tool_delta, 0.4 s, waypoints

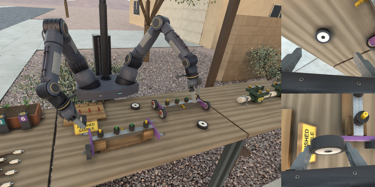R -264 515 634, 43 88 22, 45 0 -90, 69. L 372 457 855, 33 93 -17, 45 0 89, 110. Base. Camera 641, 3 47 88, 100 -6 0

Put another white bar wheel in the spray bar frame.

R437512518494527507490 L500499500 B500500500
